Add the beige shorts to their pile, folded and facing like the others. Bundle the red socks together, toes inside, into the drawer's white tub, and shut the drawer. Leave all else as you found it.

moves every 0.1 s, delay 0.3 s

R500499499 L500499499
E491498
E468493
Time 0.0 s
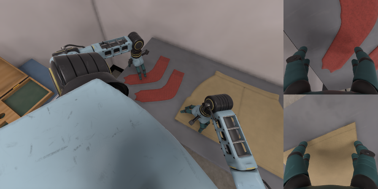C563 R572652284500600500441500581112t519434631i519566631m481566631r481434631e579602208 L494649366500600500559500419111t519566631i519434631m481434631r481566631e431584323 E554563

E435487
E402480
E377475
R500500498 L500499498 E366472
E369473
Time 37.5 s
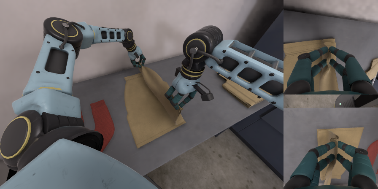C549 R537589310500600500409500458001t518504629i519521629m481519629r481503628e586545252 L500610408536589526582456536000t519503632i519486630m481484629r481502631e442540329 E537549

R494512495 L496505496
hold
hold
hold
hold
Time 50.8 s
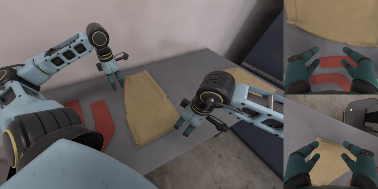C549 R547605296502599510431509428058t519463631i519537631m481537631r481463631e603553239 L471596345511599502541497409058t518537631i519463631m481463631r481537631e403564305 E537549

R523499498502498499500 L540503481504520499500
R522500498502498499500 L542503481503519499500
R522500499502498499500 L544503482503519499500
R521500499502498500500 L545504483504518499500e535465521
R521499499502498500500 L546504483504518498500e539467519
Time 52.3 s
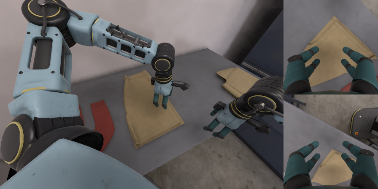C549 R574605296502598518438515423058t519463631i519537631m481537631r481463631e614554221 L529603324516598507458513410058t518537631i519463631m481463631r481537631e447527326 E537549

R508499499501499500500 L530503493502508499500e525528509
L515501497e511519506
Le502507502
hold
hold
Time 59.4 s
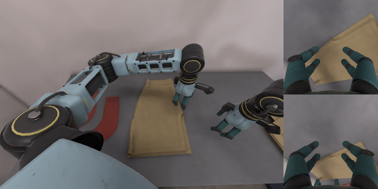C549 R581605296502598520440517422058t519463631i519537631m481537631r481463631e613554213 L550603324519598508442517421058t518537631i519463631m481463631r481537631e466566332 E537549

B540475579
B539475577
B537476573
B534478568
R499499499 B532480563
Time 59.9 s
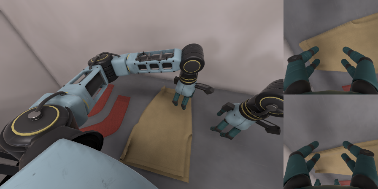C549 R581605296502598520440517422058t519463631i519537631m481537631r481463631e613554213 L549603324519598508442517421058t518537631i519463631m481463631r481537631e466566332 E537549

B528481556
B524484549
B520487541
B516489532
B512491523
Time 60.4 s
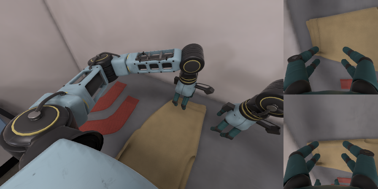C549 R581605295502598520440517422058t519463631i519537631m481537631r481463631e614554214 L549603324519598507442517421058t518537631i519463631m481463631r481537631e466566331 E537549

B507495515
hold
hold
hold
hold
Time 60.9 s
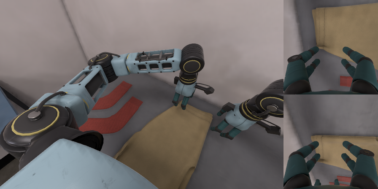C549 R580605295502598520440517422058t519463631i519537631m481537631r481463631e615554216 L549603324519598507442517421058t518537631i519463631m481463631r481537631e465566332 E537549

hold
E497500
E479500
E448500
E415500
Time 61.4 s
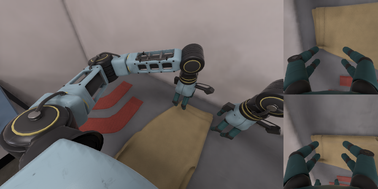C549 R581605296502598520440517422058t519463631i519537631m481537631r481463631e616554217 L550603324519598508442517421058t518537631i519463631m481463631r481537631e466566332 E537549

E393500
E388500
E403500
E435500
hold
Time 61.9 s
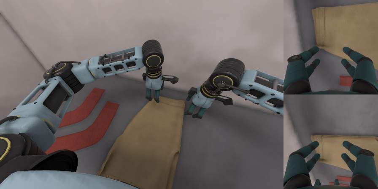C549 R551605319495598520471518406058t519463631i519537631m481537631r481463631e612554258 L512603335515598514473517405058t518537631i519463631m481463631r481537631e431566312 E517549

hold
hold
hold
hold
hold
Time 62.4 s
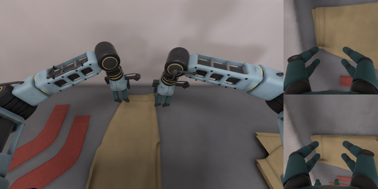C549 R523605329489598518499518402058t519463631i519537631m481537631r481463631e598554287 L481603333511598517501517402058t518537631i519463631m481463631r481537631e409566289 E500549

R498504505498500500500 L500504504498500500500
R496509512496500500500 L500510509496500500500
R495513518495499500500 L501515515495500500500
R494516521494499500500 L501518518494500500500
R493517523494499500500 L501519519494500500500
R493518524493500500500 L501520519493500500500
R492518524493500500500 L501521520493500500500
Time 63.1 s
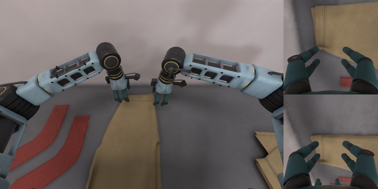C549 R521608333489599513500513401058t519463631i519537631m481537631r481463631e595556290 L481606336510599513501513401058t518537631i519463631m481463631r481537631e411567289 E500549

R492518525493499500500 L501522520493500500500
R493518524494499500500 L501521520494500500500
R494517523494499500500 L501519519494500500500
R494515521495500500500 L501517517495500500500
R495513518496500500500 L501514514496500500500
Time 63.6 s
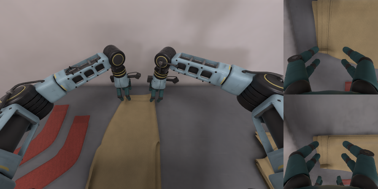C549 R518616343489599501501502400058t519463631i519537631m481537631r481463631e584560294 L481615345510599502501501400058t518537631i519463631m481463631r481537631e419569292 E500549

R496509511 L501509509
hold
L500500500500500500500
hold
R501499499500500500500
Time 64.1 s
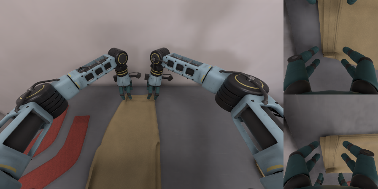C549 R516622352489599493502493400058t519463631i519537631m481537631r481463631e571563297 L482622352511599493501493400058t518537631i519463631m481463631r481537631e429571295 E500549

hold
hold
R499504500 L501504498
R497509500500500499500 L501509498
R496514501 L502514498
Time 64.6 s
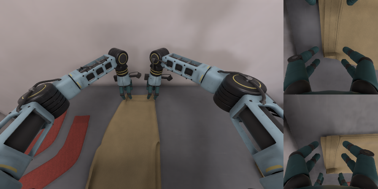C549 R516623353489599493502493400058t519463631i519537631m481537631r481463631e570563297 L481623352511599493501493400058t518537631i519463631m481463631r481537631e429571295 E500549

R496516501 L501516499501500501500
R498517500 L501517498
R500517499 L501517498
R500516498 L501516497500500500500
R500514498 L500514498
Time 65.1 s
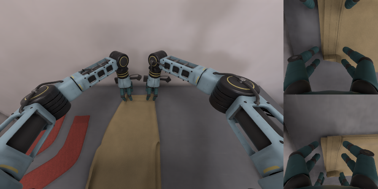C549 R514627354490599492502492400058t519463631i519537631m481537631r481463631e567565297 L482627352510599493501493400058t518537631i519463631m481463631r481537631e430572295 E500549

R501509498 L499509498
hold
R501504498500500500500 L500504499m500500501
Lm500501501
hold
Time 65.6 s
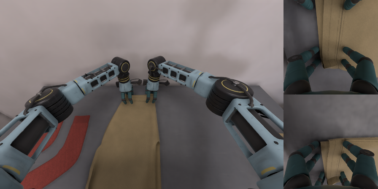C549 R514633354490599493502493400058t519463631i519537631m481537631r481463631e566567298 L482633352510599493501493400058t518537631i519463631m481463630r481537631e431575295 E500549

Ri500500501
Rt500505500i500495500m500495500r500505500 Lt500495500i500505500m500505501r500495500
L499503498
R500504497i500495500m500495500r500505500 Lt500495500i500505500
R500504496t500505500i500495500m500495500r500505500 L499503496t500495500i500505500r500495500
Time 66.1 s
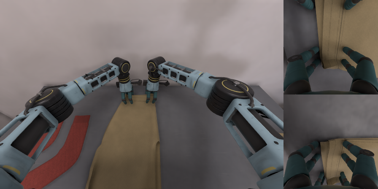C549 R514633354491599494502494400058t518463631i519537631m481536631r481464631e566567298 L482633353509599494501494400056t518536631i519464631m481463630r481536631e431575295 E500549

R500503495i500495500m500495500r500505500 L500504496t500495500i500505500r500495500
R500503495t500505500i500495500m500495500r500505500 L500504495t500495500i500505500
Rt500499500i500495500m500495500r500505500 L500504495t500495500i500505500m500501500r500495500
R501503496i500495501m500495500r500505500 L500504495t500495500i500505500m500501500r500495500
R501503496m500495500r500506500 L500503495t500495500i500505500m500501500r500495500
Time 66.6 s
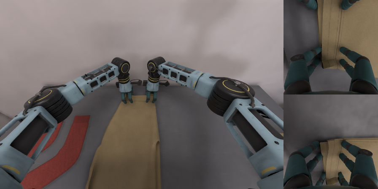C549 R514633353491599494502494400051t518465631i519533631m481530631r481470631e567567298 L482633352509599495501495400042t518529631i519470631m481462631r481532631e430575295 E500549

R501503496i500495500m500495500r500506500 L500503496t500495500i500505500m500501500r500495500
R501503496i500495500m500495500r500506500 L500503496t500495500i500506500m500501501r500495500
R501503496i500495500m500495500r500506500 L500503496t500495500i500506500r500495500
R500503496t500501501i500495500m500494500r500506500 L500503495t500495500i500506500m500501501r500495500
R500503496i500495500m500494500r500506500 Lt500495500i500506499m500501500r500495500
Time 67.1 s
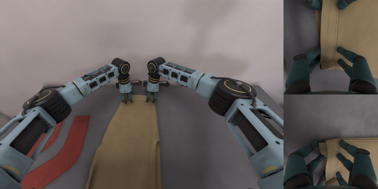C549 R514633352491599494502494400049t518463630i519527631m481523631r481477631e568567298 L482633351509599494501494400029t518521631i519476631m481458630r481527631e429576294 E500549

R500504496t500500501i500495500m500494500r500506500 L500503496t500495500i500506499m500501500r500495500
R500504496i500495500m500494500r500506500 L500503496t500495500i500506499m500501500r500501500
R501504496t500501500i500495500m500494500r500506500 L500503496t500495500i500505500e499499500
R501504496t500500499i500501500m500494499r500507499 L500503496t500495500i500505500e498498500
R501504496m500494499r500507499 L500503496t500495500i500505500m500502501
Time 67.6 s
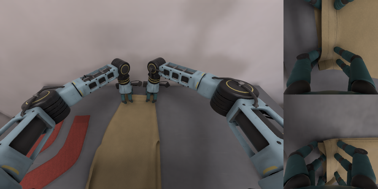C549 R514633351491599494501494400046t518460631i519522631m481516631r481485632e569567298 L482633349509599494501494400015t518514631i519483631m481454631r481522631e428576294 E500549

R501504496m500494499r500507499 L500503495t500494500i500506500
R501503495t500501501m500494500r500506500 L500503495t500494500i500507500m500503501
R500503495r500506500 L500503495t500493499i500503499m500502501
R500503495m500493499r500507499 Lt500492497i500512495m500511501r500493499
Rt500502500i500501501m500496498r500505498 L499503496t500482490i500530485m500531498r500475491
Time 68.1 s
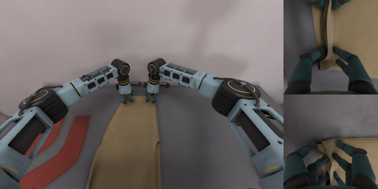C549 R514633350491599494502494400046t518458630i519520630m481511632r481492632e570567297 L482633348509599494501494400007t518509632i519485632m481450630r481522630e427575294 E500549

Rt500514499i500485495m500480490r500520489 Lt500474483i500542472m500548490r500463480
Rt500526496i500470486m500466477r500534476 Lt500473481i500545467m500548486r500465478
Rt500534492i500461476m500457466r500543464 Lt500471481i500546466m500533486r500478485
Rt500527492i500469480m500454465r500545464 L500502499t500470481i500547466m500525489r500484490
Rt500518493i500480488m500453464
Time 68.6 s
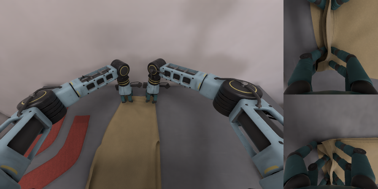C549 R514633349491599494502494400035t519463630i519514629m481510632r481493632e571567297 L482633347510599494501494400001t518503630i519487632m481479629r481498621e426576293 E500549

Lm500526488r500484489
Rt500518493r500545463 Lt500470480i500548465r500483489
Ri500480487 Li500549464m500527487r500483488
R501501499t500519492 L500501499
R501496498502500500500i500480486 L500496498501500500500r500483488
R501490497503500500500 L500490497503500500500t500470479r500482488
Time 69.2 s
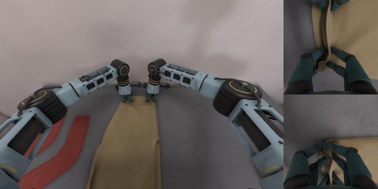C549 R514633349490599493502493400000t519479628i519495622m481508633r481493633e571568297 L482633347510599494501493400000t518503631i519487633m481479629r481497622e426576293 E500549

R501484497504500500500m500454462 L500485496504500500500
R500480496505500500500r500546462 L499481495505500500500
R501479495507500500500t500521491 L500478495506500500500i500548463m500528486
R501478494508500501500 L499477494508500499500r500483487
R501477493509501501500 L500477493509499499500
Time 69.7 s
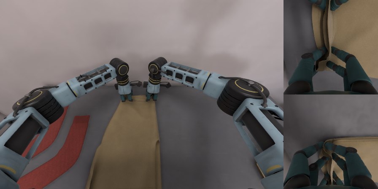C549 R514630348490599497502497400000t519479629i519494622m481507633r481492633e574566296 L482630346510599497501497400000t518504632i519488633m481479629r481496622e424575292 E500549

R500477492509501501500 L500478492509499499500
R500478492509501501500 L500478492509499500500
R500479491508500501500 L500478492508500500500
R501480491508500501500 L500479492508500500500
R501481491508500500500 L500481491508500499500
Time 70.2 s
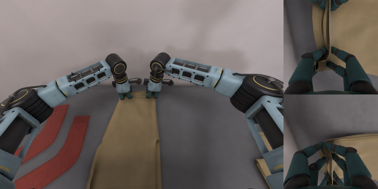C549 R514620346489599510501510401000t519479629i519494622m481507633r481492633e582562295 L482620344511599510502510401000t518504632i519488633m481479629r481496622e417572291 E500549

R501483492507500500500 L500483491507500499500
R500486493506500500500 L500487493506500499500
R500492495 L500492495503500500500
hold
hold
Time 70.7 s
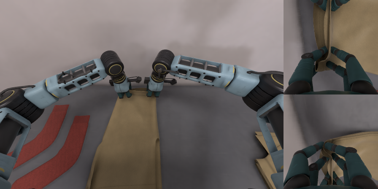C549 R514611342488597523500523403000t519478629i519494622m481507633r481492633e588557293 L482611341512597523502523403000t518504632i519487633m481479629r481495622e411570289 E500549

hold
R500499499
hold
R499499499
R499499499
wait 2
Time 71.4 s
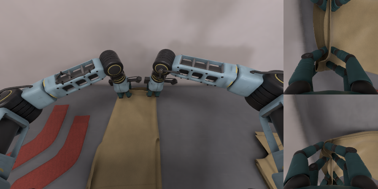C549 R514610342488596524500524403000t519478629i519494622m481507633r481492633e589557293 L482610340512596524502524403000t518504632i519487633m481479629r481495622e411570289 E500549

R500491497503501500500 L500491498503500500500
R501482495506501500500 L500482496506499500500
R501475493509501500500 L500475493509499500500e494488499
R500472491510500500500 L500472492510499500500
R500470491511500500500 L500469492511500500500
